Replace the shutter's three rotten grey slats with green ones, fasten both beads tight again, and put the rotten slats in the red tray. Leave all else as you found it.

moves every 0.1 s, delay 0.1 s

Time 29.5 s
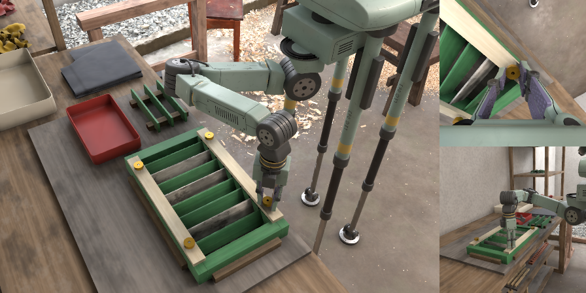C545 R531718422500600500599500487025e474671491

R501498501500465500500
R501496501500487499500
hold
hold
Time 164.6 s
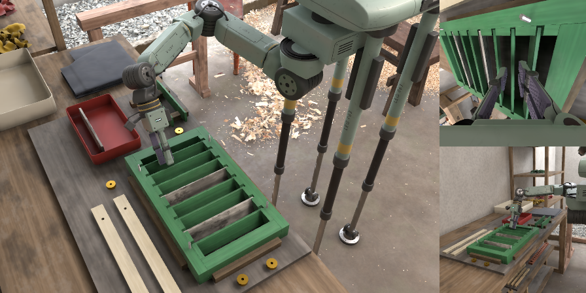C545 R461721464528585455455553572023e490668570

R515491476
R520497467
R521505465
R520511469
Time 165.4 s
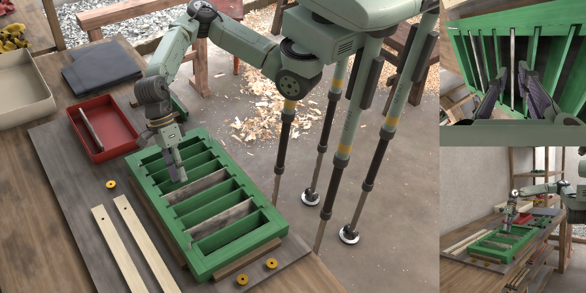C545 R473721446528585455455553572023e484664559

hold
hold
hold
R502507496
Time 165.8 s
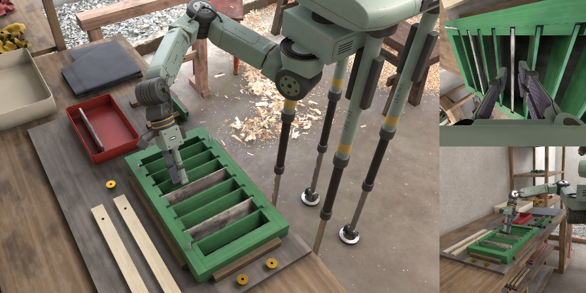C545 R473722445528585455455553572023e484664559

R504515492
R505518491
R505515492500500499478
R503509495
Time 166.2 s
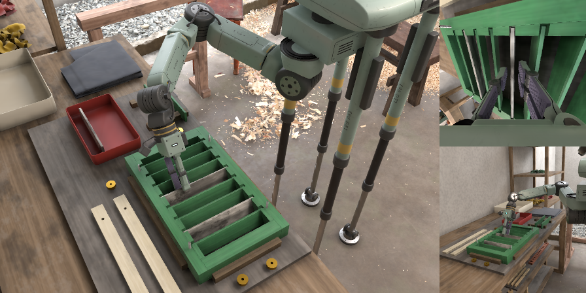C545 R474727443528585455455553572023e482666557

R501504498
R500501500
hold
hold
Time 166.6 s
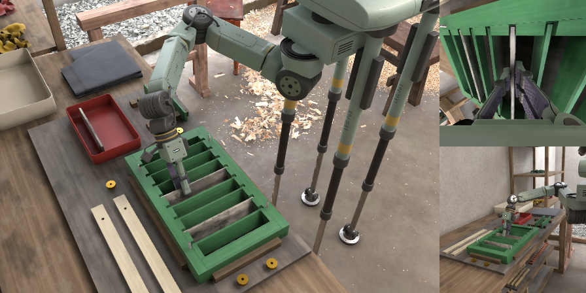C545 R475729441529585455455553572008e481667556

R498493504
R495485509
R491475514
R489469517
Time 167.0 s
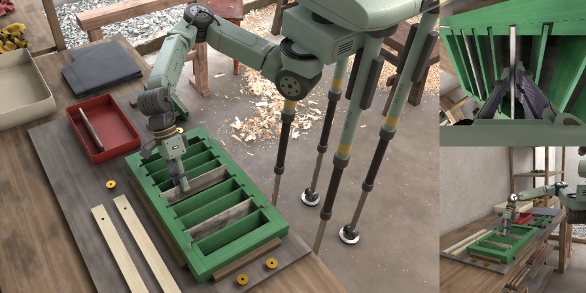C545 R474726443529585455455553572007e482666557

R490466515500499501500
R490466513500497502500
R482470517501490507500
R472477524501483512500
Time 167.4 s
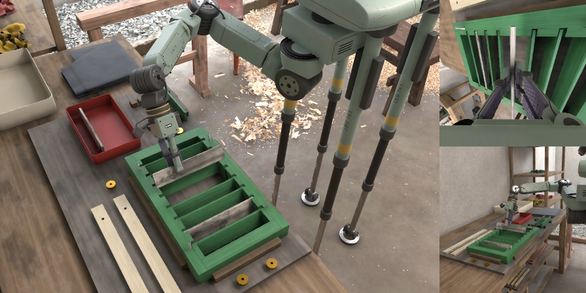C545 R470714449528585455454553571007e486661561

R464486530501477515500
R459493535502473516500
R458498536503472516500
R457500536504471516500
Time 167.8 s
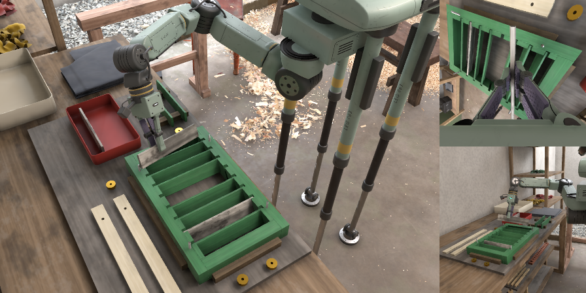C545 R458705460523590463428542555007e486661561

R458501536505471515500
R456501537505470514500e497499494
R456502537505470513500
R457502536506470512500
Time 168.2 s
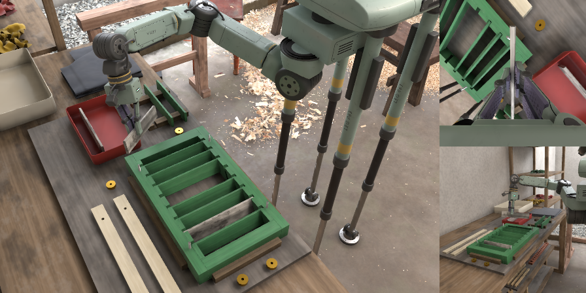C545 R437705478515596478403518514007e485663560

R457502536507470511500
R458504536508470510500
R459510535508471509500
R465516530507475508500
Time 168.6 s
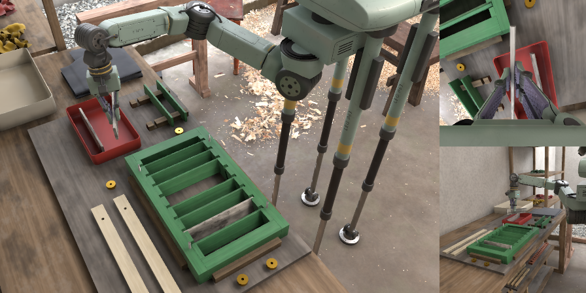C545 R421705491508599489403505477007e482664556

R476519519505483505500
R487519510503491503500
R495512503502496502500
hold
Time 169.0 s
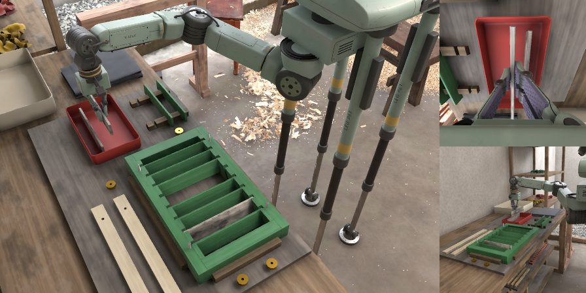C545 R408713502501600499415500448007e480667554

hold
hold
hold
R500511499
R500522499
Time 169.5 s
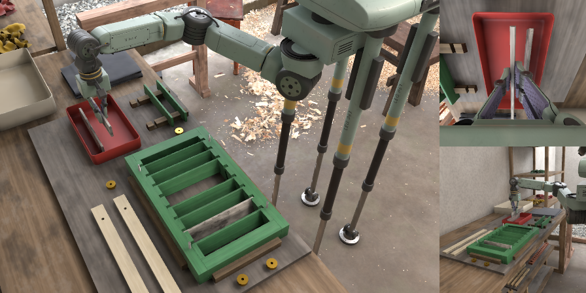C545 R407714503500600500415500447007e480667554

R500531500500501499500
R500532500
R500525500
R500515500
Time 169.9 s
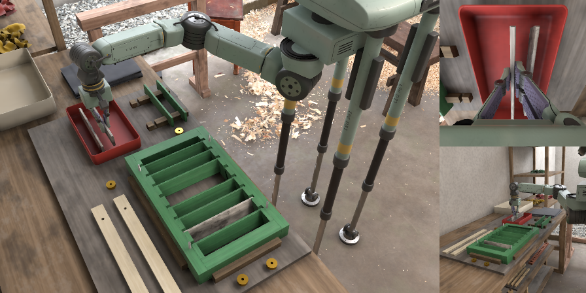C545 R407724502501600500415501448007e480673555

R501507500
hold
R500502500
hold
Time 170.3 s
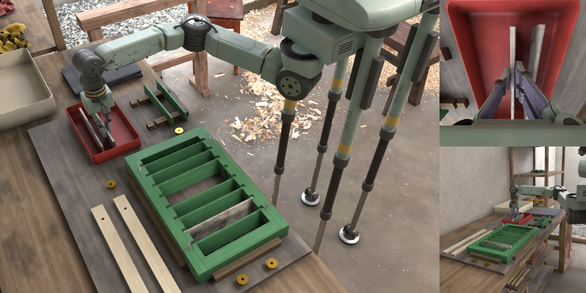C545 R408729502500600500415500447007e480674556

R500502500500500500515
hold
hold
hold
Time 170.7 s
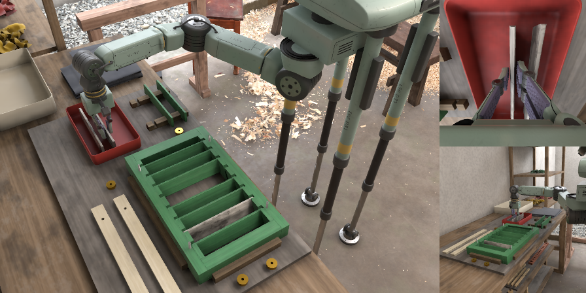C545 R408730502500600500415500447019e480675556

hold
hold
R500489500
R501478501
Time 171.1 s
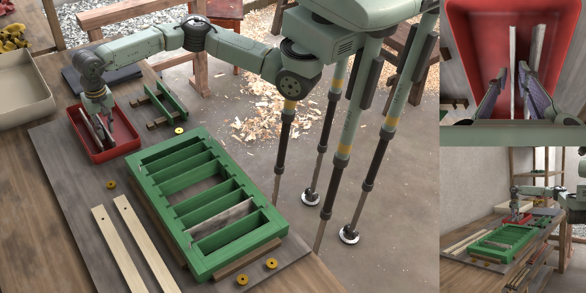C545 R408729502500600500415500447023e480675556

R508474505
R517478510
R529484518
R538490524
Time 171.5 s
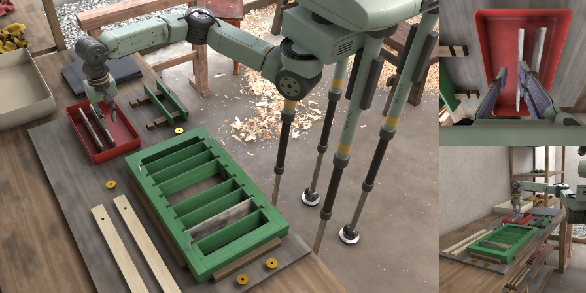C545 R411720504500600500415500448023e482670559

R543495527
R544499527
R543500526
R544501527
